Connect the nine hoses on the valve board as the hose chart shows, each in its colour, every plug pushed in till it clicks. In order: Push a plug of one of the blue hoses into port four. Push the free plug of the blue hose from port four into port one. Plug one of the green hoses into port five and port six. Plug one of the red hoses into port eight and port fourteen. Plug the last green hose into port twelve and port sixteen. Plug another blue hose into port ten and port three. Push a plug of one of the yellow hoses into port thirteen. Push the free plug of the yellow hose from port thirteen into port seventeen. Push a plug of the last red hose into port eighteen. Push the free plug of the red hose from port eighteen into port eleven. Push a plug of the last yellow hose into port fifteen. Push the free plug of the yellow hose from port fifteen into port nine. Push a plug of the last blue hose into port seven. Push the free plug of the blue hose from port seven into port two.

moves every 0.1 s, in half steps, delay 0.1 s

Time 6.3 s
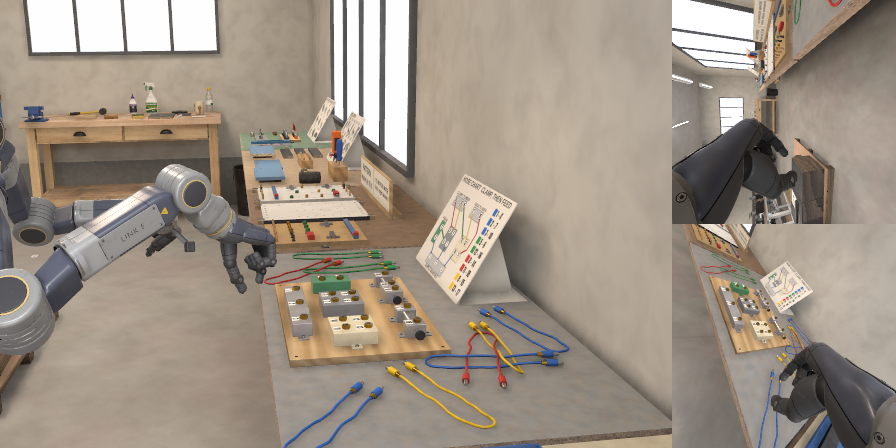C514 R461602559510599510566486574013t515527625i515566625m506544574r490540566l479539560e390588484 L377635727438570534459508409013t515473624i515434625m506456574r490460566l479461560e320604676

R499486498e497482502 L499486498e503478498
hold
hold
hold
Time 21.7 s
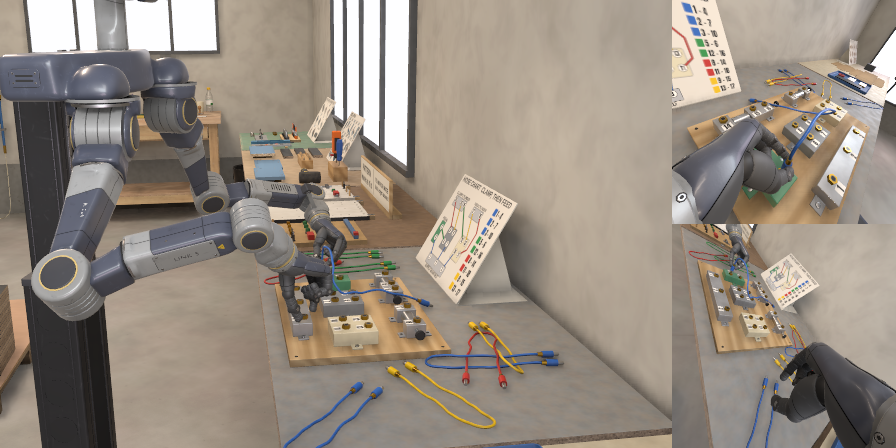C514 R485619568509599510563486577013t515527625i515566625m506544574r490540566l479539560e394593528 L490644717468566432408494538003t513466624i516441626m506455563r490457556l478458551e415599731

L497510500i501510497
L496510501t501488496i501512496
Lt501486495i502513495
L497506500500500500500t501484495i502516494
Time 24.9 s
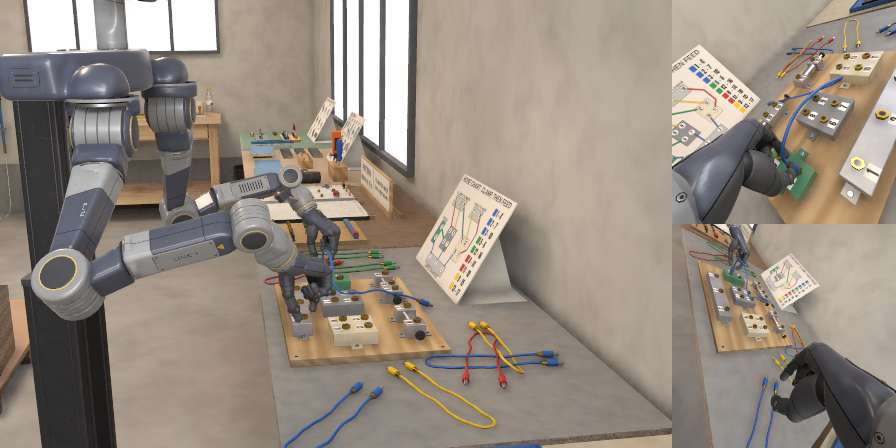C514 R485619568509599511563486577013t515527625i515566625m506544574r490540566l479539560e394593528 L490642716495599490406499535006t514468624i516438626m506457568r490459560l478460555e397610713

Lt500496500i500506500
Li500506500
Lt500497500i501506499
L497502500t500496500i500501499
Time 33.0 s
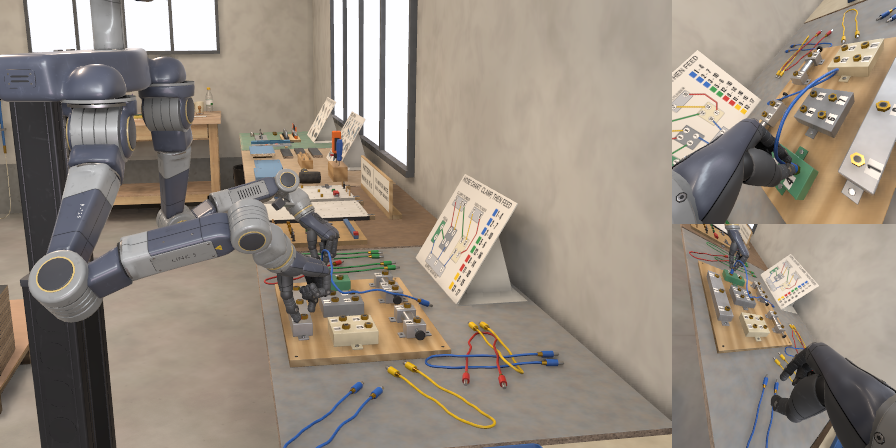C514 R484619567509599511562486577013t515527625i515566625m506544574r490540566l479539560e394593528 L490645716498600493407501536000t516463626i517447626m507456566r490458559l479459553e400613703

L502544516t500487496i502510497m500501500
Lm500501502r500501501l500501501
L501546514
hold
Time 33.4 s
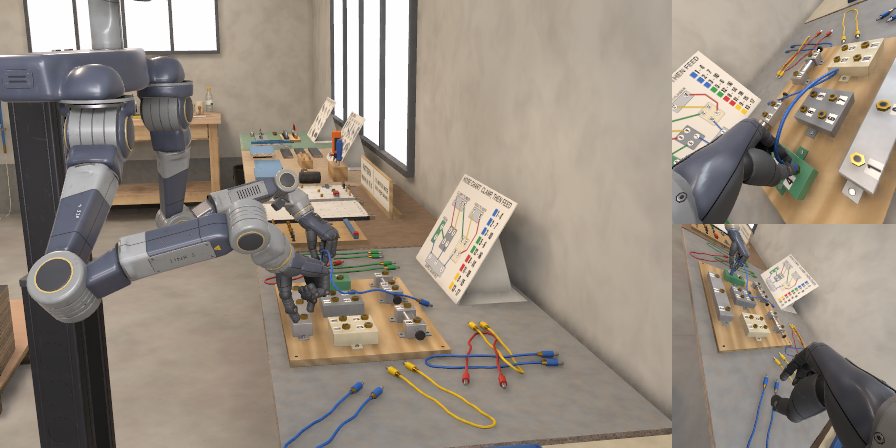C514 R484619567509599511563486577013t515527625i515566625m506544574r490540566l479539560e394593528 L489645716499600493407501536000t516463626i517447626m507456565r490458558l478459552e400613703

hold
L500520507t500493498i500505498
L500500500t500500501i500499500
L502494499t500502500i500499500
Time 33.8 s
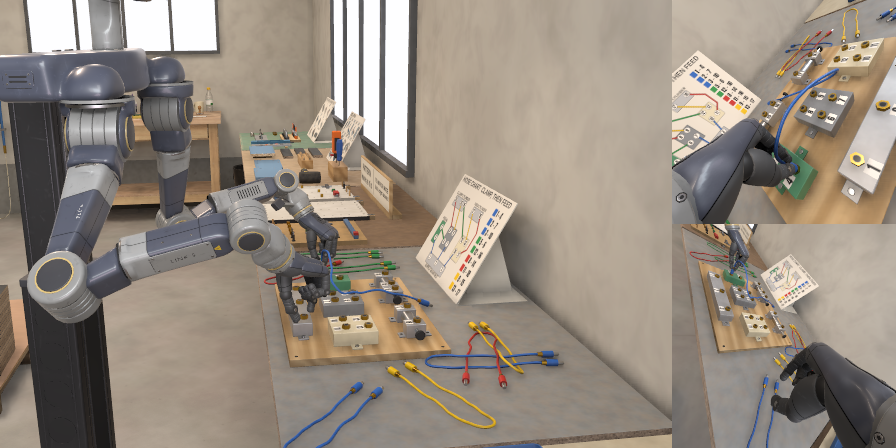C514 R484619567509599511563486577013t515527625i515566625m506544574r490540566l479539560e394593528 L489644716498600494407500536000t516462626i517446626m507456566r490458559l478460553e400613703

L498492501t501502499i500497500
L496492501t500502499i500495501
Lt499505499i498489500m500500502r500500502l500500501
Lt499509499i498483498m500500505r500501504l501501504
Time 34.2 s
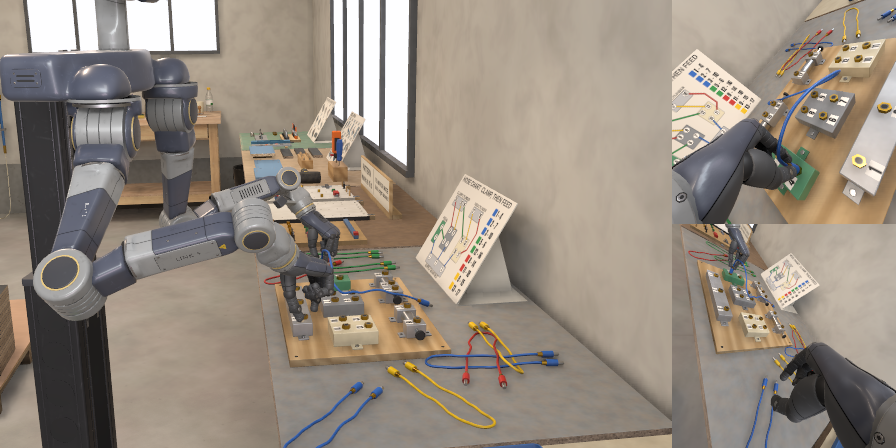C514 R485619568509599510563486577013t515527625i515566625m506544574r490540566l479539560e394593528 L490643716497600494406499535000t516466626i518446626m507456566r490458559l478460553e400613703

Lt499506499i498487497m500500506r500501505
Li499494499m500500505r500501505l501501504
Lt499499500i499502501r500500502l500500502
L498498501t500498500m500500502r500500502l500500502
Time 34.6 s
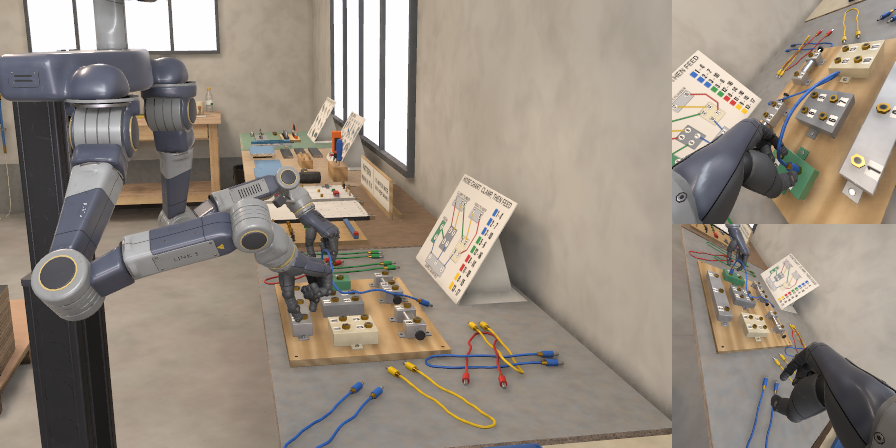C514 R485619568509599511563486577013t515527625i515566625m506544574r490540566l479539560e394593528 L490643716497600494406499535014t515473625i516432624m507456572r490460564l479461557e400613703

L498494504t500493500i500502500l500500502
L498494504t500493500i500506500
Lt500494500i501506500
Lt500494500
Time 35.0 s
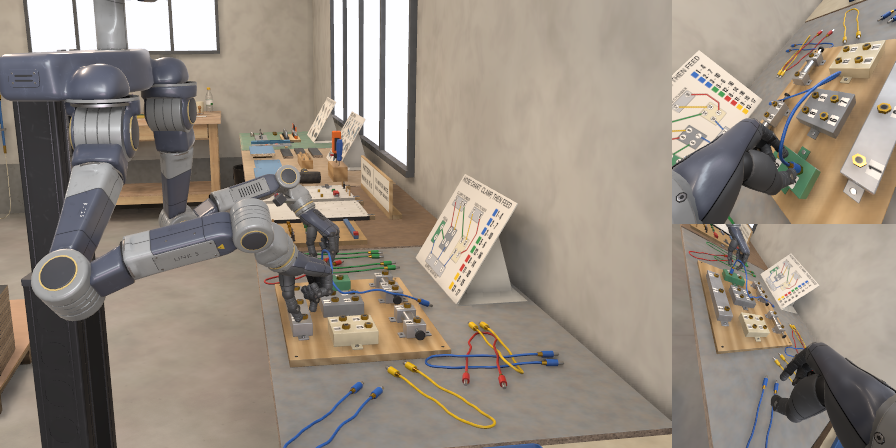C514 R485619568509599511563486577013t515527625i515566625m506544574r490540566l479539560e394593528 L490642716497600494406499535007t515468625i515435626m507456574r490460566l479461560e400613703

Lt500494500i501506500
Lt500494500i501506500
Lt500499499i500506500
Lt500500499i501506499
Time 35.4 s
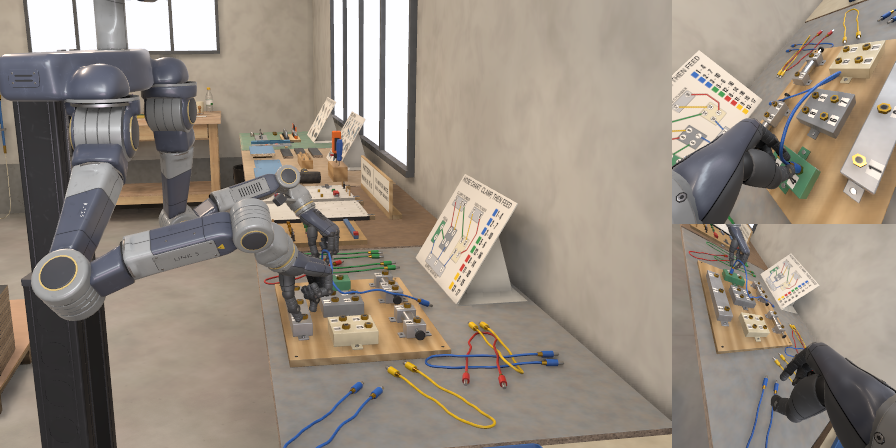C514 R485619568509599511563486577013t515527625i515566625m506544574r490540566l479539560e394593528 L490642716497600494406499535000t515463625i516443626m507456574r490460566l479461560e400613703

Lt500493498
Lt500488497i501508497m500500498r500500499l500500498
Lt500489498i500506498m500500497r500500497
L497508502i501507497m500500497l501500497
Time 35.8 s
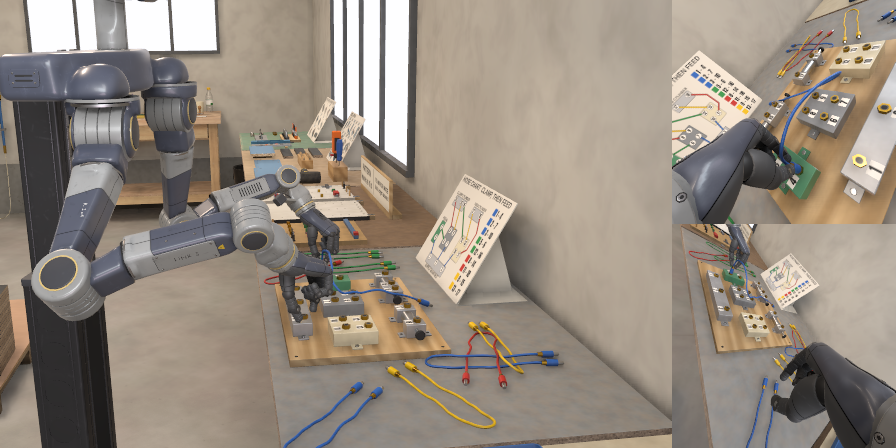C514 R485619568509599511563486577013t515527625i515566625m506544574r490540566l479539560e394593528 L490642716497600494406499535000t515462625i517445626m507456574r490460566l479461559e400613703

L498516504t501489497i502509497m500500497r500500497
L498522504m500500497r500500497l501499497
L498528504m500500497e495500496
L499534506t500488496i501511496m500500497r499499497l500500498
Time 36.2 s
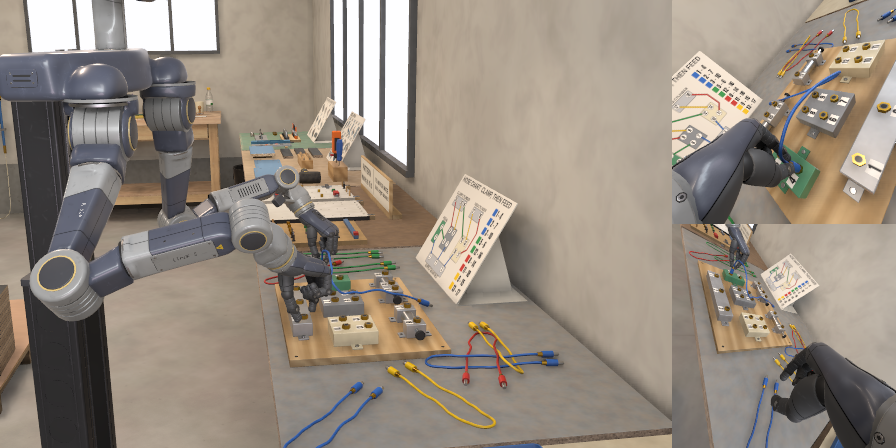C514 R485619568509599511563486577013t515527625i515566625m506544574r490540566l479539560e394593528 L489643716498600494406500535000t515461625i517444626m507456570r491460562l479461556e400613703

L500530507t500487496i501512496m500500497l500500498
L499530508t500485495i501512495
L497534510t500487496i501510497m500499498r500499498l500499498
Lt500489496i501509497r500499499l500499499
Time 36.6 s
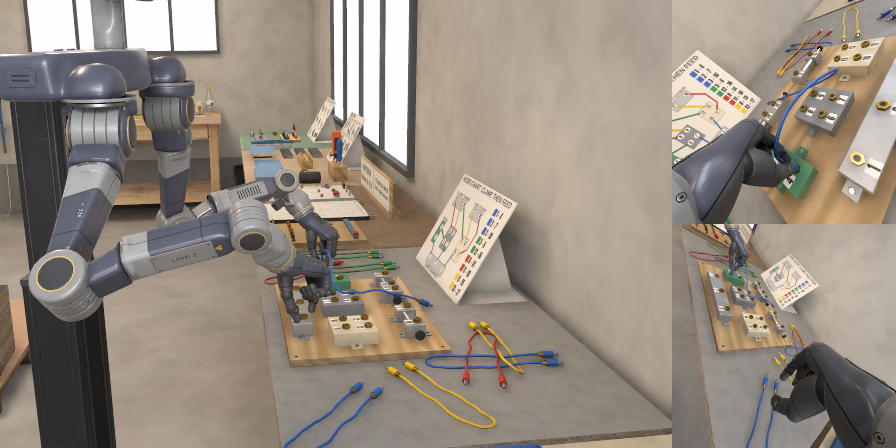C514 R484619567509599511563486577013t515527625i515566625m506544574r490540566l479539560e394593528 L489645716498600494407501535000t516462625i516445626m507456566r490459559l479460554e400613703

Lt500489497m500500501r500499500l500499500
hold
hold
L502522509
L503512510
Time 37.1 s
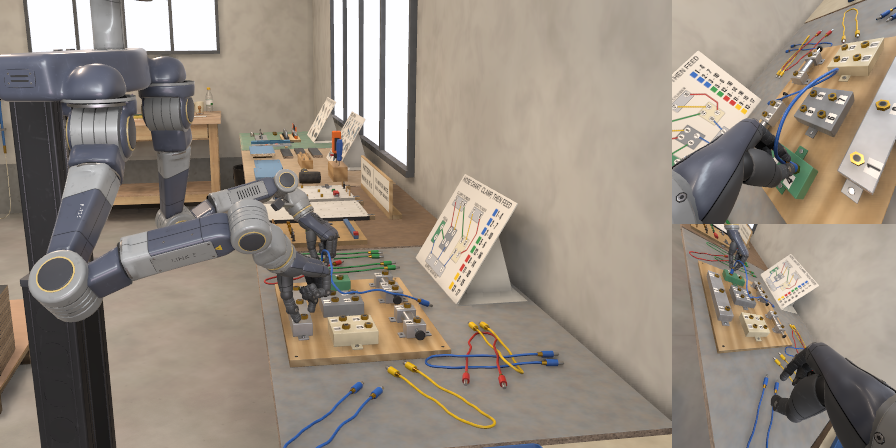C514 R484619567509599511563486577013t515527625i515566625m506544574r490540566l479539560e394593528 L489645716499600494407501536000t516462625i516445626m507456567r490458559l478459553e400613702

L504512512
L504514512
L501522512t500486496i502510497
L501530512
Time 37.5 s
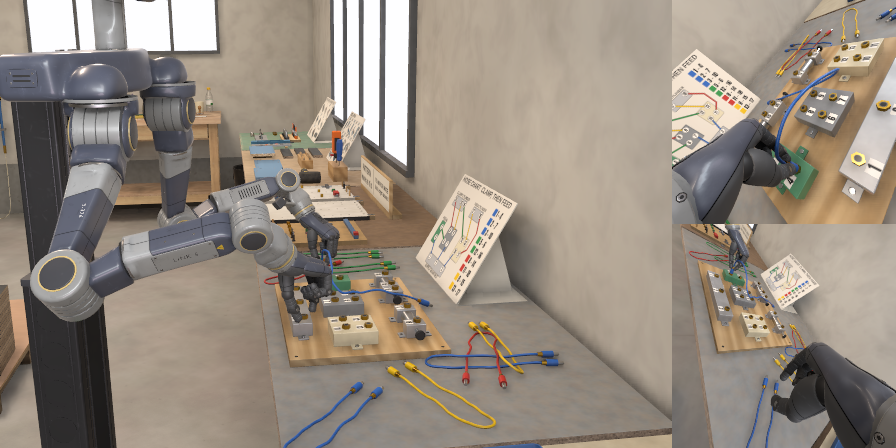C514 R485619568509599511562486577013t515527625i515566625m506544574r490540566l479539560e394593528 L490644716497600493407500536000t517463626i516445626m507456567r490458559l478459553e400613704

L501536512t499487496i501508497m500500499
L501540512
L501542512
L502544513t499488496m500500501r500501501l500501501
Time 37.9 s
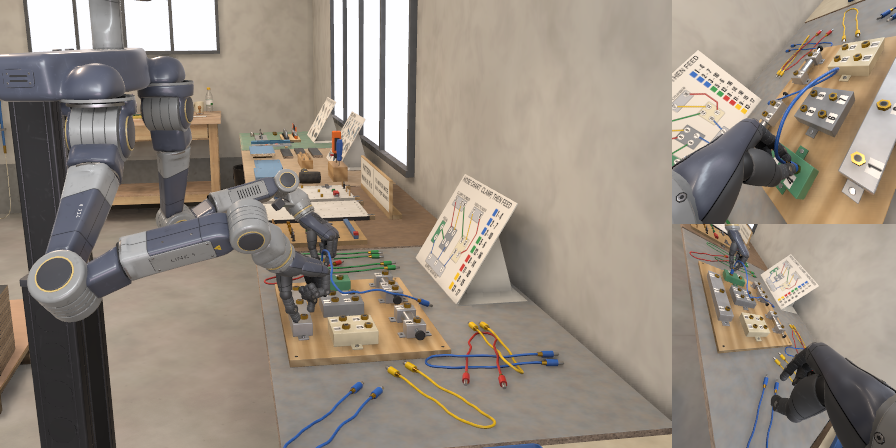C514 R484619567509599511563486577013t515527625i515566625m506544574r490540566l479539560e394593528 L489645716498600494407501536000t517462626i516445626m507456566r490458559l478459553e400613703

hold
hold
L500520507t500494499i501504499
L500500500t500499500i500499500m500500499r500499499l500499499
L503494500t501502500i500499500
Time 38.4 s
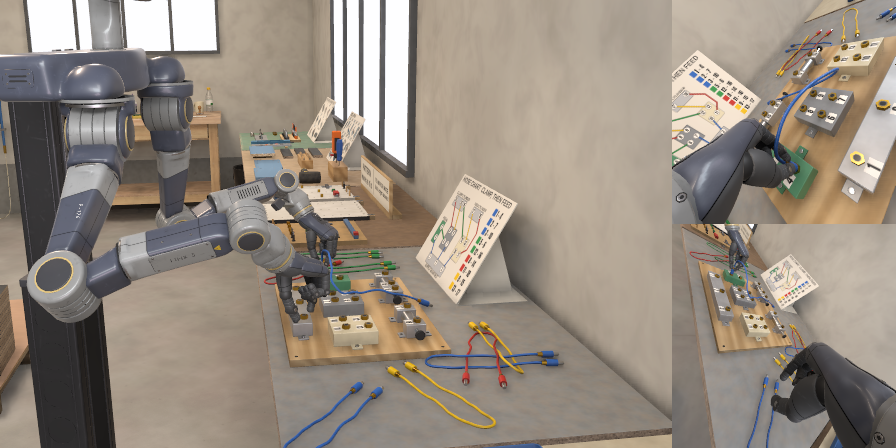C514 R484619567509599511563486577013t515527625i515566625m506544574r490540566l479539560e394593528 L489645716498600494407500536000t516462625i516444626m507456567r490459560l478460554e400613703

L500490503t500503500i499497500
L502480509t499503500i499496500
L504468519t499507499i499493500m500500502r500500502l500500501
L502454530t498509499i499491500r500502503l501502503
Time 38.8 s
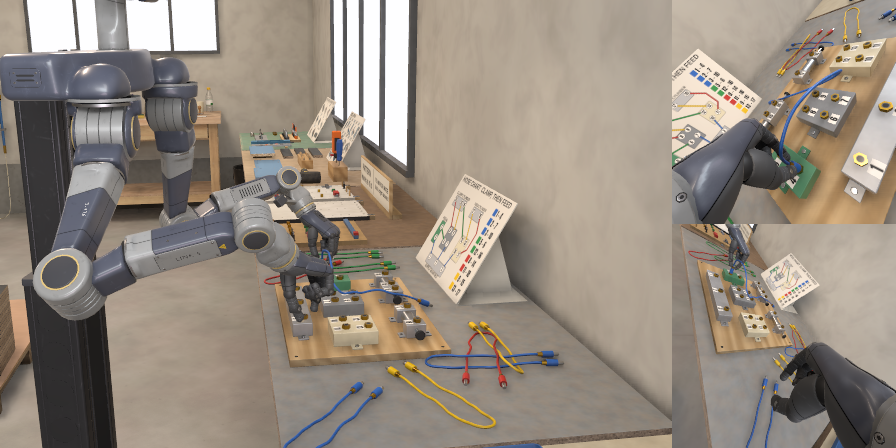C514 R485619568509599510563486577013t515527625i515566625m506544574r490540566l479539560e394593528 L490642717497600494406499535002t517466626i516442626m507456566r490458559l478459553e400613704

R498500504500498500500 L499444536t499507499r500502504l500501503e509482556
R505504516499494498500 L496446528t499503499m500500502r500502504l500500503e503484545
R509506533495490496500 L494452512500502497500i500499500l500500502
R516510555492484493500 L501438494501504494500m499500502r500500502
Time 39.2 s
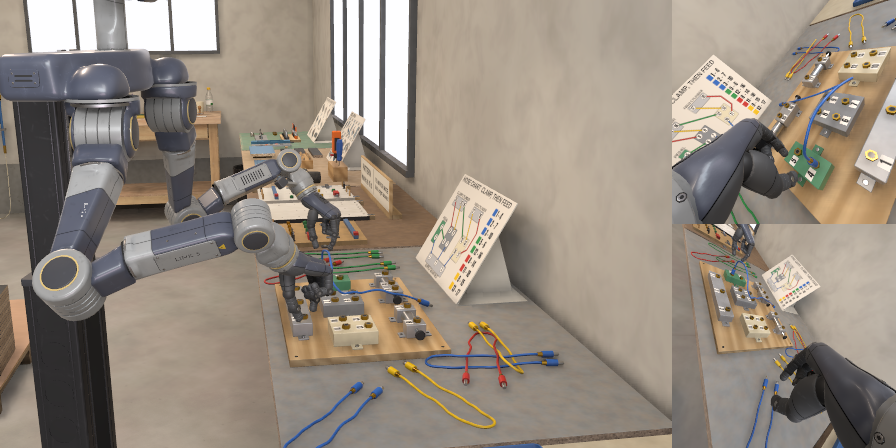C514 R485620569509599510561486578013t515527625i515566625m506544574r490540566l479539560e395593528 L491631723497600494406499535014t516474625i515433626m507456568r490460563l478460556e402609715

R523514575490476490500e553496498 L511420477500506493500m499500502r500500502l501500501
R528516586488474491500e567492500 L527424455500508490500l501500501
R529518590490474490500e572494510 L543444434500510490500m500500502r500499501
R530518592491474487500 L557474419500508490500m500500502
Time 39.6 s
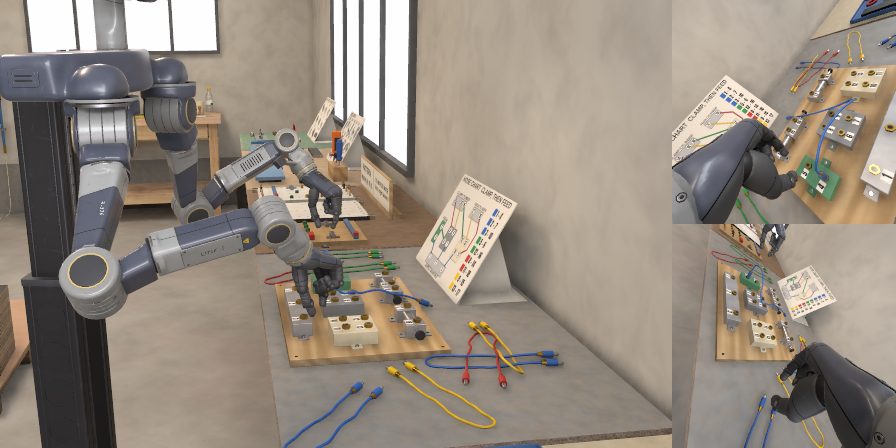C514 R491622584513599505547490588013t515527625i515566625m506544574r490540566l479539560e406592528 L494616718502600494408504539014t515473624i515433626m506456571r490460565l479460558e406606721

R529518593491474487500 L561504413500508490500m500500502l500501501
R527516587492474489500 L557526416498508491500m500500502
R524514579493478488500 L552536422498506491500m500500502
R517510560496484491500 L538530440500504493500e517502490
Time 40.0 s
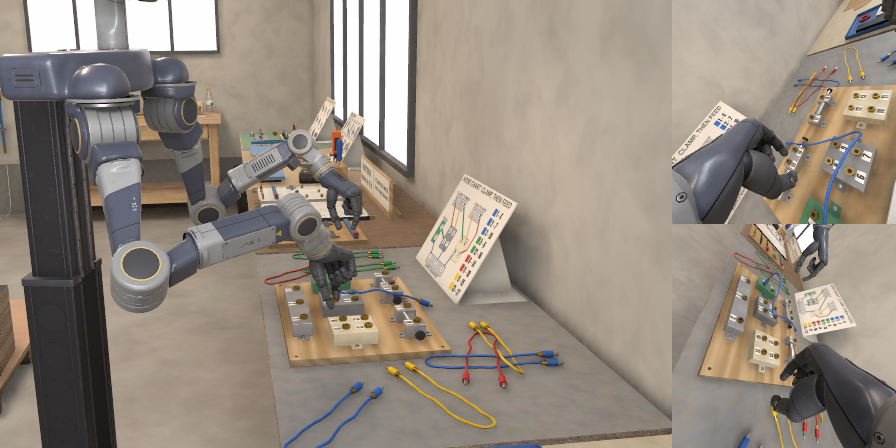C514 R498627604521598501527493596013t515527625i515566625m506544574r490540566l479539560e422591533 L507615700508599494412510545014t515473624i515433626m506456573r490460566l479461559e414605721

R510506537498490494500 L523520461499502496500
R504502519 L510510483
L501504494500500497500
hold
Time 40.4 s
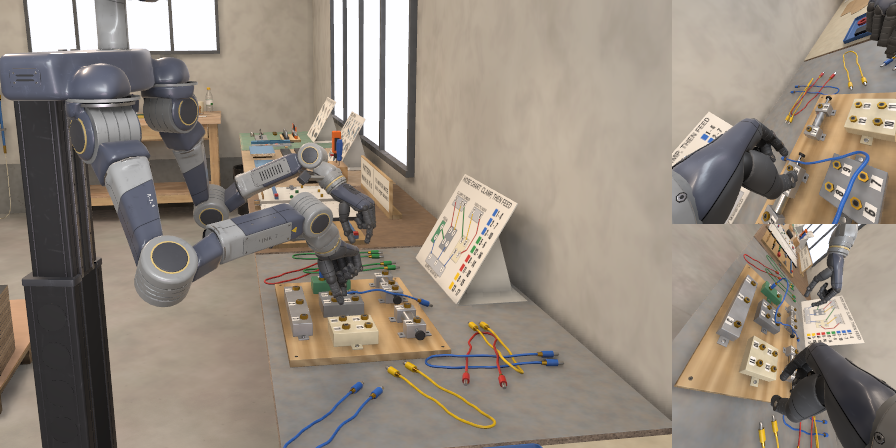C514 R502628614525597501518495598013t515527625i515566625m506544574r490540566l479539560e429591537 L514620691511599493413513547014t515473624i515433626m506456574r490459566l479461559e417606719

hold
hold
hold
B506503504
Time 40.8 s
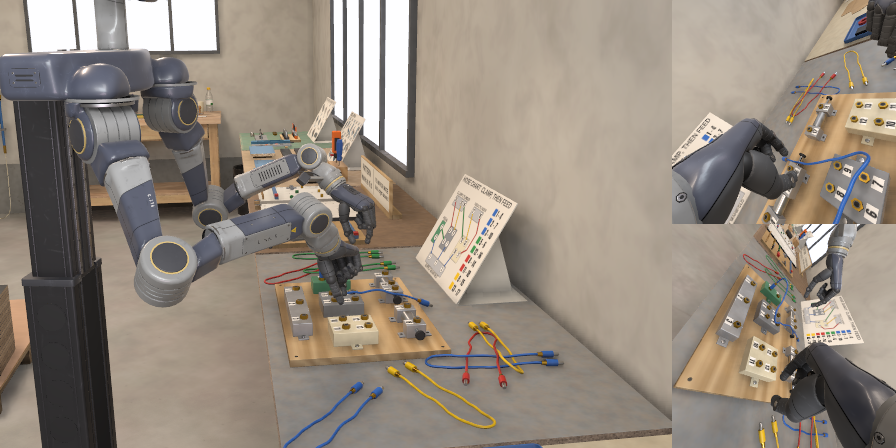C514 R502628614525597501519494598013t515527625i515566625m506544574r490540566l479539560e429591537 L514620691512599494413514547014t515473624i515433626m506456574r490459566l479461559e417606719

B516507511
B528513518
B537517524
B544521529
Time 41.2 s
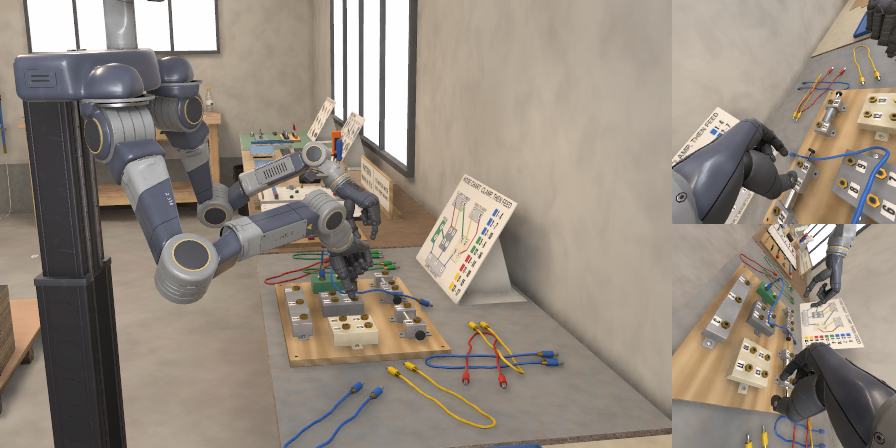C514 R510628622526597502515494599013t515527625i515566625m506544574r490540566l479539560e439591541 L519619699513599495411514544014t515473624i515433626m506456574r490459566l479461559e421606723

B548523532
B549524532
B547523531
B542520529
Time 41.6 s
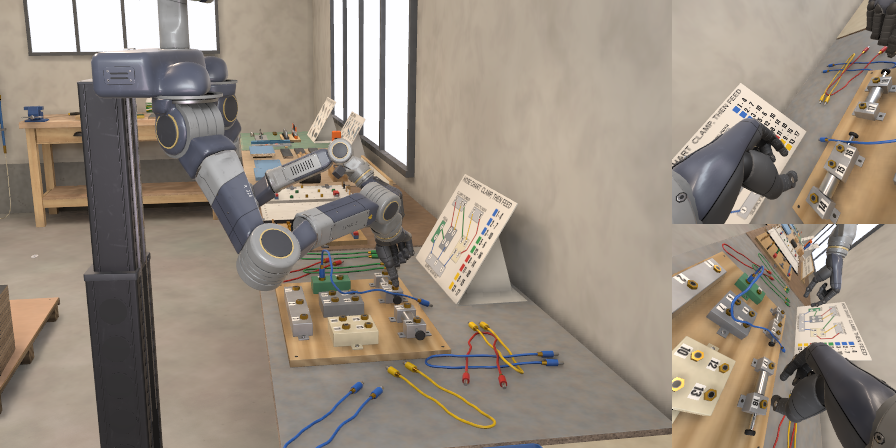C514 R534629645525597504505494600013t515527625i515566625m506544574r490540566l479539560e469591557 L536620722513599495407514535014t515473624i515433626m506456574r490459566l479461559e434606735

B536517525
B527513518
B517508511
hold
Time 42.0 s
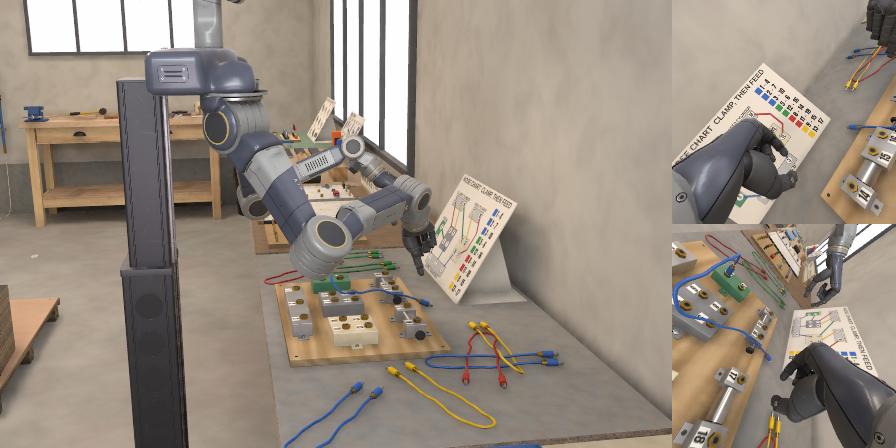C514 R548629662524597506498495600013t515527625i515566625m506544574r490540566l479539560e491591570 L544620739513599496405514528014t515473624i515433626m506456574r490459566l479461559e442606746

hold
hold
hold
hold
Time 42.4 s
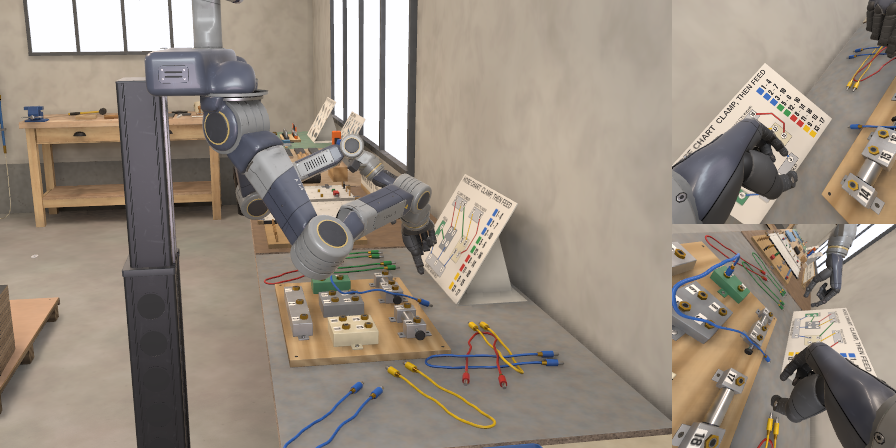C514 R547628662525597506498494600013t515527625i515566625m506544574r490540566l479539560e492591572 L543619739514599496405514528014t515473624i515433626m506456574r490459566l479461559e443606747

hold
hold
hold
hold
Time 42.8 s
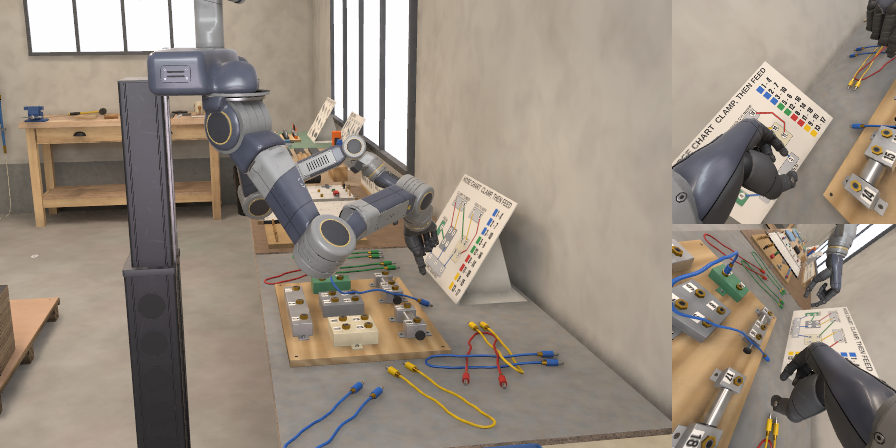C514 R548629662524597506498494600013t515527625i515566625m506544574r490540566l479539560e493591572 L544620740513599496405514528014t515473624i515433626m506456574r490459566l479461559e443606747

hold
R499506513499496498500 L500498503
R504516532498492497500 L502498506
R507528557498488494500 L503498508
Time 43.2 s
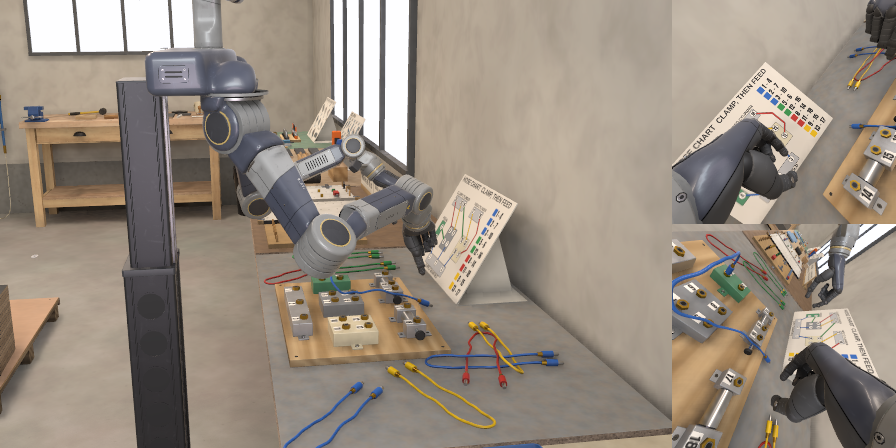C514 R548629664525597506496495600013t515527625i515566625m506544574r490540566l479539560e494591573 L544620740513599497405514528014t515473624i515433626m506456574r490459566l479461559e443606747

R508538576498484494500 L502498506
R507546587497482492500 L500498503
R508548588497482492500
R508552581498482491500e534492574 L497498500
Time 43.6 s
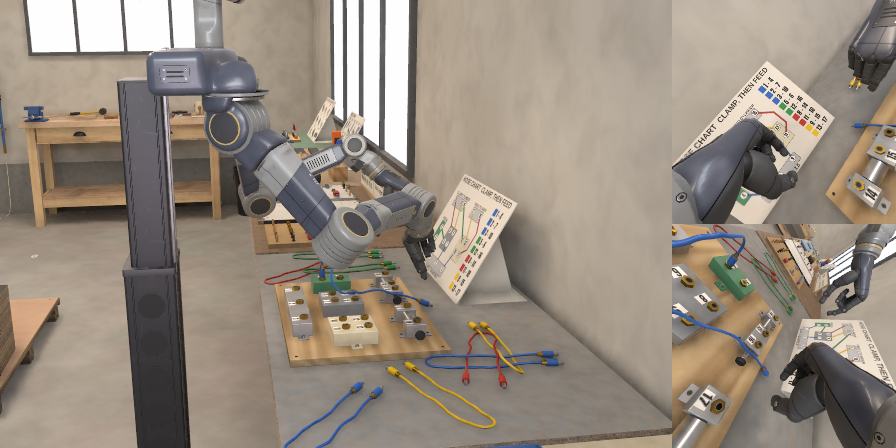C514 R550639681529596507483498599013t515527625i515566625m506544574r490540566l479539560e502590584 L545620741513599496405514528014t515473624i515433626m506456574r490459566l479461559e444605748

R506554570498484491500e525494568
R504546546500488493500e512498553
R502530526501492494500
R498514511
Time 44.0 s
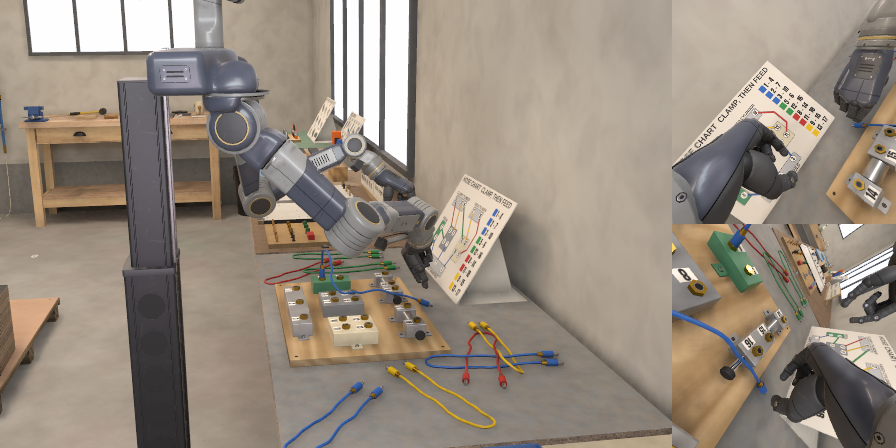C514 R552649695532594509473500596013t515527625i515566625m506544574r490540566l479539560e507589599 L545619741513599496405514528014t515473624i515433626m506456574r490459566l479461559e444605748

hold
hold
hold
R499500498
hold
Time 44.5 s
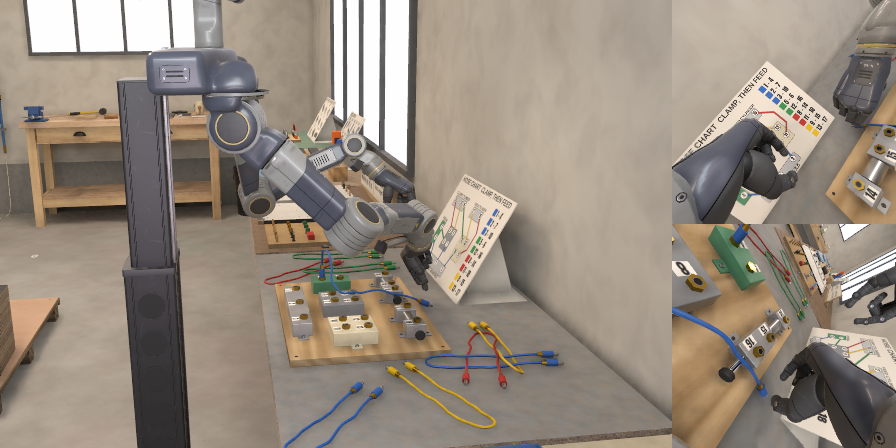C514 R552650696533594509472500596013t515527625i515566625m506544574r490540566l479539560e507589601 L545619741513599496405514528014t515473624i515433626m506456574r490459566l479461559e444605748

hold
R498498497 L498496497
hold
L498498497
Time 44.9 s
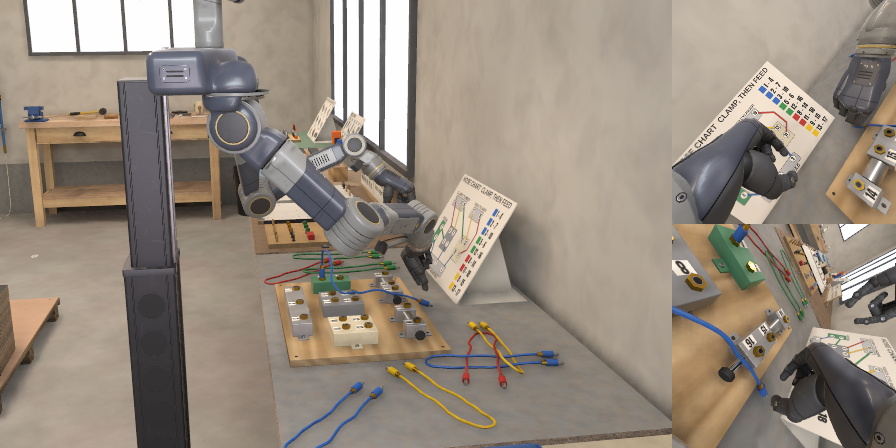C514 R552651696533594509472500596013t515527625i515566625m506544574r490540566l479539560e507589601 L545619741513599496405514528014t515473624i515433626m506456574r490459566l479461559e444605748

hold
hold
R499516498
R500532500500500503500
R499540498
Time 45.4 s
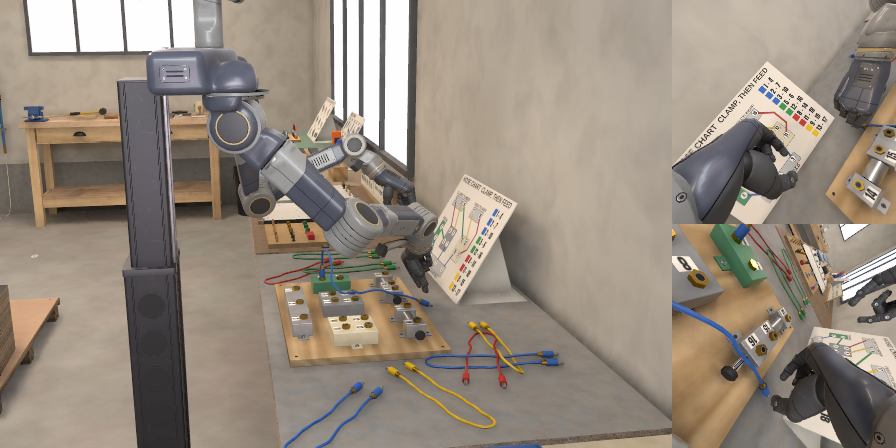C514 R552653696533594509472500596013t515527625i515566625m506544574r490540566l479539560e507590601 L545619741513599496405514528014t515473624i515433626m506456574r490459566l479461559e444605748

R499538498500502500500t500506500i500497500
R499532498i500496500
R498522497t500506500
R498512497t500506500i500496500
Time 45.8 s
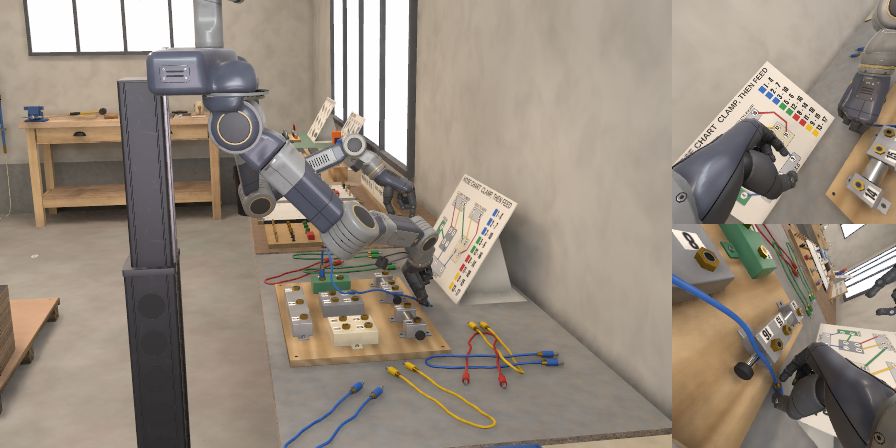C514 R553661696532594509473500596007t515531625i515564625m506544574r490540566l479539560e505592605 L545619741513599496405514528014t515473624i515433626m506456574r490459566l479461559e444605748

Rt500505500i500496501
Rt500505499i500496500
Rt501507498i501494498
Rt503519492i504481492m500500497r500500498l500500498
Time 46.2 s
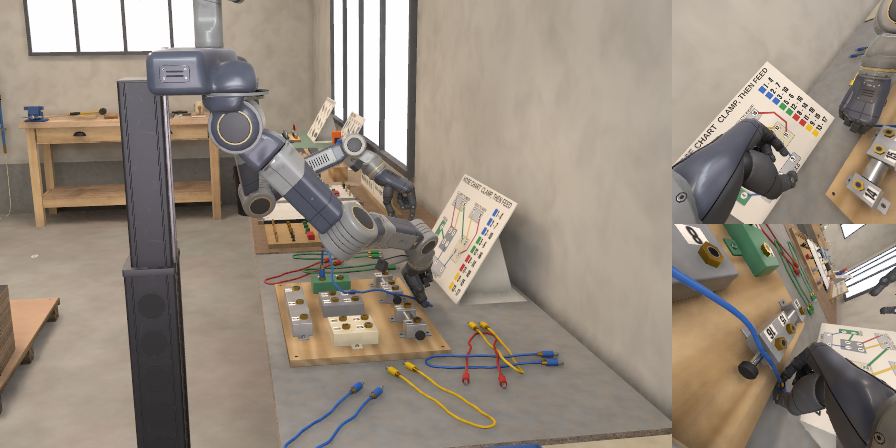C514 R553662696532594509473500596003t514535625i515561626m506544574r490540566l479539560e504593605 L545619741513599496405514528014t515473624i515433626m506456574r490459566l479461559e444605748

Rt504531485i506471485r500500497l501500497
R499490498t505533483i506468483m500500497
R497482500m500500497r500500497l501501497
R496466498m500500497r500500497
